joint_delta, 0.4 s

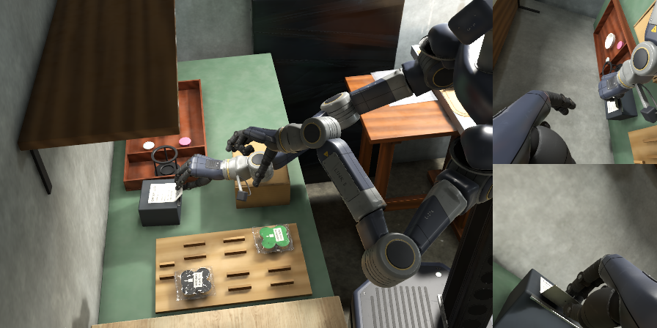R joints -5 61 -65 36 -39 -37 94, 793 7 101, 72 -3 -69, 70 6 72, 0, tips 15 39 125, 24 53 126, 6 53 126, -10 40 66, -22 39 59. L joints 44 87 -65 100 60 -65 -11, 595 138 313, 59 22 -78, -54 83 -17, 96, tips 15 12 123, 24 -106 124, 6 -106 125, -10 -40 66, -21 -39 60. Torso joints 541. Base. Camera 485 1127 1250, 8 -72 -69, -100 -6 -4

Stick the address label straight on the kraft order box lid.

R526500458540390463612500t501515494i498494497m499493496r500500497l501500496 L501497498502497502501499t500500500m500500500r500500501l500500500 T502 B500500500
